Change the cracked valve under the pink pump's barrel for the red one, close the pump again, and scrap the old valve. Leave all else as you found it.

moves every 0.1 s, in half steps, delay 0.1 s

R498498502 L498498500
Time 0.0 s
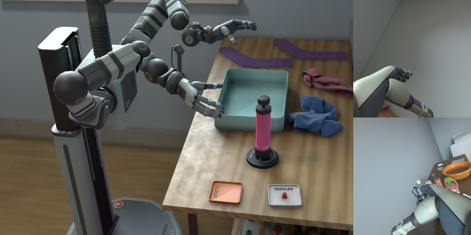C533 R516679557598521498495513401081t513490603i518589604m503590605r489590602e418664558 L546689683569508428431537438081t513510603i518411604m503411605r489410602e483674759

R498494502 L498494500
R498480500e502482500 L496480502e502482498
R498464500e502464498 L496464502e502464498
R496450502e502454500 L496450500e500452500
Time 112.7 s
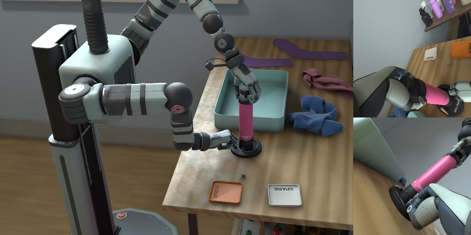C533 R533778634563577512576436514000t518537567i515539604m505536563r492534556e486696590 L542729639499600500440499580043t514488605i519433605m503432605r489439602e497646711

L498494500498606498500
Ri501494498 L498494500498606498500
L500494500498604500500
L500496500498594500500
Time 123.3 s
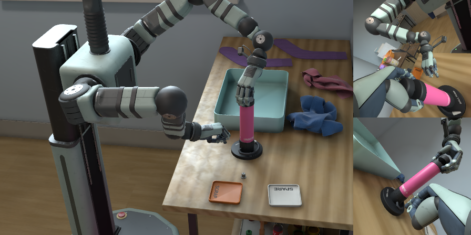C533 R522765626550586509584449516000t518537567i515538604m505536563r492534556e481688564 L542728637500600499556501583043t505489604i519435605m504432605r489438603e507655699

Ri499500500
Ri499500500 Lt507469493m500511498
Ri500501501
Ri500502501 Lt508469493
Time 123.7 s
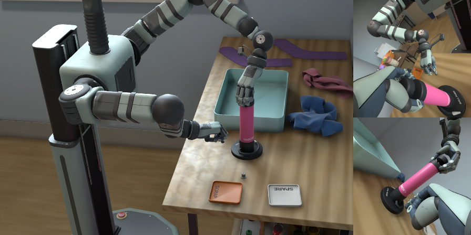C533 R521765626549586509585450516000t518537567i515538604m505536563r492534556e480688562 L542728637500600499557501582043t506489604i519435605m504432605r489438603e507655699

Rt500500502i499504501
Rt499499515i499516504m500501509 Lt509469493r500503499
Rt497484532i500531504m499511528
Rt496465535i502542501m499535540
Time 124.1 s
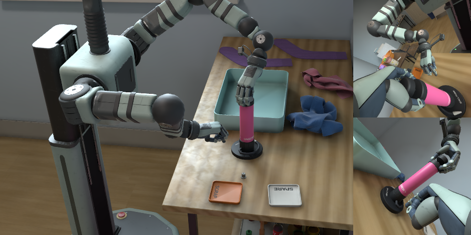C533 R521765626549586509585450516000t517536582i514552607m505537573r492534556e480688562 L542728637500600500557500582044t509490604i519435605m504433606r489440602e507655699

Rt496455522i504533498m500547532
Ri505524496m501541517 Lt507468492i498514497r500501500
Rt499481499i504512497m501526503
hold
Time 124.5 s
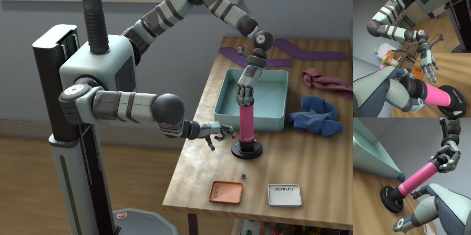C533 R521765626550586509585450516080t513493604i519586605m505585606r492534556e480688562 L542728637500600500557500582044t511490604i519434605m504433606r489440602e507655699

Rt500497499
hold
Rt500505501i500499501m501499500
R498500496500500502500t500509501i500495501m501495500 L496498496
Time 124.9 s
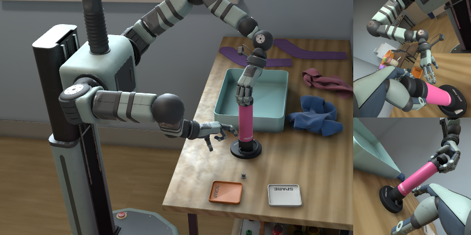C533 R521765626550586509585450516081t512491603i520588605m505589605r492534556e480688562 L542728638500600500557500582044t513490604i518434605m504433606r489440602e506655699

R501500494502500504500t500512501i500492501m500492500 L498494496
R506500482505500508500t500512501i500490501m500490500 L501486492500498500500
R513502469509500515500t500512500i500490500m500489500 L505480488500494500500
R520504454512500521500t500512500i500490500m500489500 L514478481500484500500t503470492i499517497
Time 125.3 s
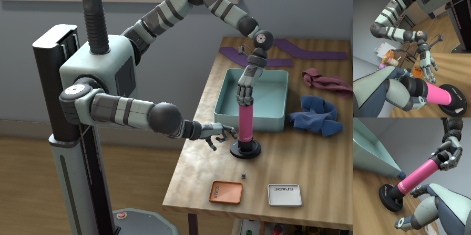C533 R523766622542590512589457514057t513507605i519576606m505577605r492534556e475694552 L544727636499600500554500584044t515489604i518433605m504433606r489440602e507655699

R523506444514502527500t500512500i500490500m500489500 L520482474500474500500
R525506442515502531500t500506500i500490500m500489500 L525484470500466500500
R527508440515502531500t500505500i500490500m500490500 L529488468498462500500t501470493
R527508440515502531500i500496500m500495500 L529492468498460498500
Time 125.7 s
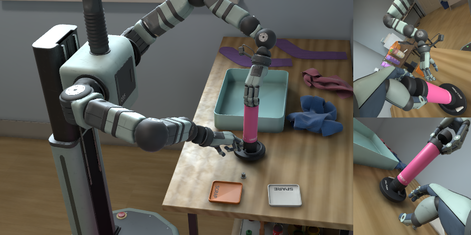C533 R529768609521595522597476509036t513515605i519564606m505564605r492534556e466694541 L550725630499600500531501595044t516489605i518432605m504433606r489440602e508656697

R525508442515502531500t500499500m500499500e482494480 L527498470500464498500
R525508446516502529500t500506499i500496499m500496499r500500499 L520502474500472500500
R520512450514502527500t500500499i500498500m500498500 L516506479500482500500t500470492m500511497
R515514463510500521500t500505499i500496499m500497499 L509510489500490500500
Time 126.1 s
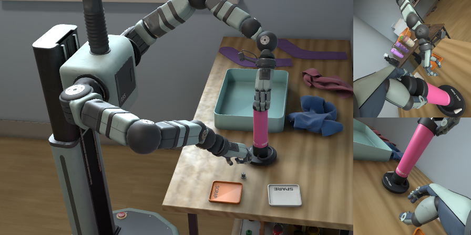C533 R533770600503595531600495506030t513518604i519561605m505561605r492534555e463692538 L555727625499600500514500599044t515489605i518432605m503433606r489440602e509658695

R510514477505500512500t500499500i501500500m500501500 L500510496e510518497
R503510492501500506500m500501500 L498506502
R500506500 L498510504t499476495i499515498m501509498
Ri500501500 L500510504t499491499i500506499m500503499
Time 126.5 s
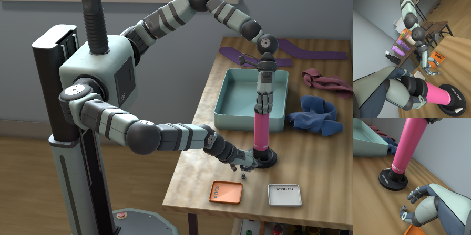C533 R534772596497594534600501505031t513518604i520561605m505562605r492534555e464693538 L555728624500600500513500599044t515488605i518432605m503433606r489440602e510660695

L502508504500498500500t500501500i500499500m500500501
Lm500499500r500499500
L502506504t500501500r500498500
L500502504500498500500i499500500m500499500
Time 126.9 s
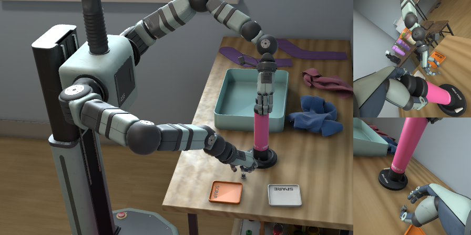C533 R534773596497594534600501506031t513518604i520562605m505562605r492534555e464693538 L555729624500600500512500599048t515490605i519429605m503431606r489439602e510660695

Lt500502500i500499500m500497500r500496500
L496494504500498500500t499507500i499495500m500494500r500492500
L496490502t498509500i499491500m500492500r500486500
L498474502t498510499i499487499m500490499r500484500
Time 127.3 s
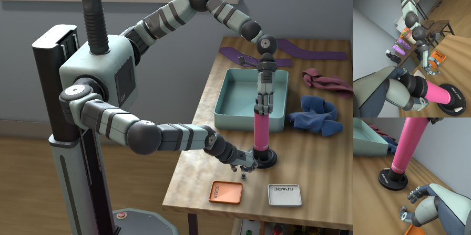C533 R534773597497594534600501506031t513518604i520562605m505562605r492534555e464693538 L555728624500600500511501599058t515496605i518424605m503426606r489432602e510659695

L498458500t498506500i500493500m500494500
L498442500i500499500m500497499
L496438502i500503501
L498450502i500504500
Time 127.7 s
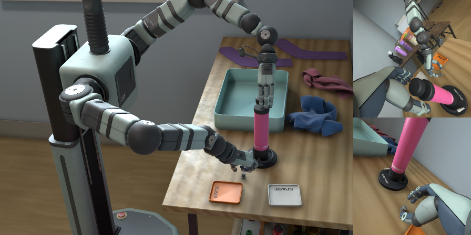C533 R534773596497594534600501506031t513518604i520562605m505562605r492534555e464693538 L555718624500600499511501599070t513502605i518418605m503420605r489420602e507655695

L498470502t500499500i500502500
L498486500
hold
hold
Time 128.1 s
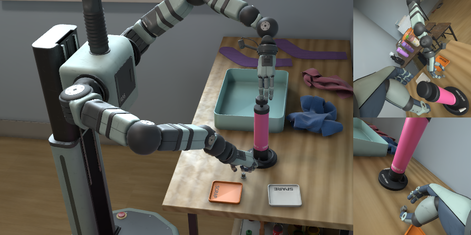C533 R534773596497594534600501506031t513518604i520562605m505562605r492534555e464693538 L555714624500600499511501599068t513501605i518420605m503420605r489420602e506654695

hold
hold
hold
R498498502 L498498504
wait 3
R502502502 L496498504
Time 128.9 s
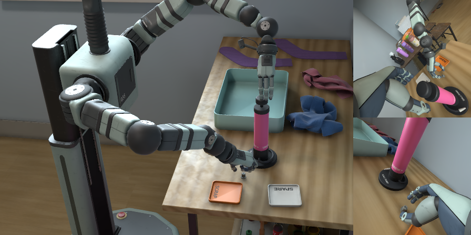C533 R534773597497594534600501506031t513518604i520562605m505562605r492534555e464693538 L555714625499600499511501599068t513501605i518420605m503420605r489420602e506654695

R504508502500502500500t500501500i500499500m500499500 L494496505500496498500
R504518502t500504500i500495500m500495500 L487490515496490496500
R504524502500502498500 L478482524493484493500
R502520502500502498500i500495500m500495500 L469476535489478489500
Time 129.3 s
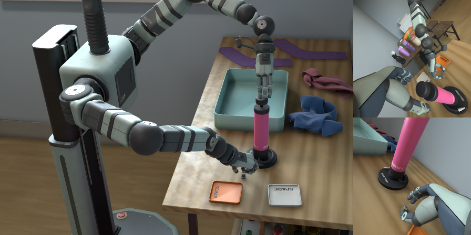C533 R536776597498594534600500504025t513520604i520558605m505558605r492534555e465695539 L553712627502600497504503600068t513501605i518420605m503420605r489420602e503651701

R500514502500502500500t500503500i500495500m500495500 L462472541487472487500
Rt500503500i500495500m500495500 L460470545485470487500
Ri500495500m500495500 L462472543487470487500
R498498500500498500500t500503500i500495500m500495500 L462472543487470487500
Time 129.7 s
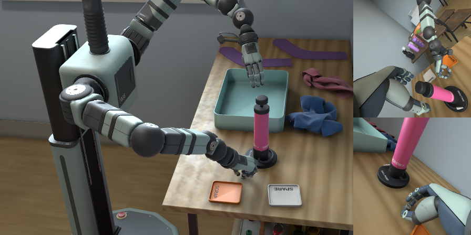C533 R536778597498594534600500504017t513523604i520552605m505553605r492534555e465697540 L545706636514598489484513598068t513501605i518420605m503420605r489420602e493646719

Rt500503500i500495500m500495500 L462474541487472487500
R498498500500498500500t500503500i500495500m500495500 L467476535489476489500e463508557
Rt500504500i500495500m500495500 L473480528491480491500e476514546
R500498500500498500500t500504500i500495500m500495500 L483488517494488495500e491516529
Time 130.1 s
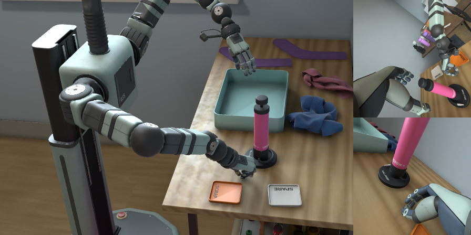C533 R536778597498594534600501505008t513526604i520546606m505547606r492534555e465697540 L539701643525595483467525591068t513501605i518420605m503420605r489420602e484647732

R500496500t499500500m500499500 L491494507498494498500e501512514
R498490500t500504499i499499499m500498498 L496498502
R496482498t501509497i499498498m499496497r500500498
R487476489500502498500t501510497
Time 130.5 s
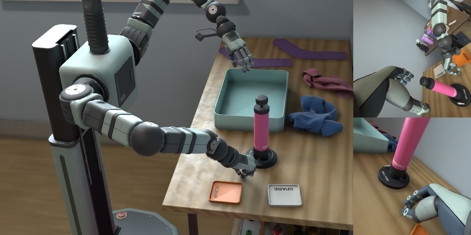C533 R536776597497594534600501506005t513528604i520544605m505546605r492534554e465695540 L538701644526595484466525591068t513501605i518420605m503420605r489420602e484649734

R476474478500506498500t501507498m500497498r500500498
R461478461500512500500t500506498i499497499m500495498r500500498
R446484447500514500500r500500498e446496455
R439490439500516500500r500500498
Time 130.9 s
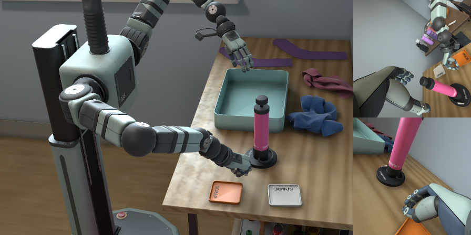C533 R527772588501594534600500497005t513528604i520544605m505546605r492534552e457693533 L538701644526595484466525591068t513501605i518420605m503420605r489420602e484649734

R439496439500516500500
R452502452500512500500r500500498
R469506469500508500500
R485506485
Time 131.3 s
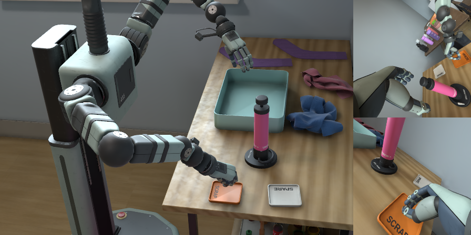C533 R519772579504594534599500489005t513528604i520544605m505546605r492534550e445693525 L538701644526595484466525591068t513501605i518420605m503420605r489420602e484649734

R494504495t499507498r499501498
hold
Ri500498500
hold
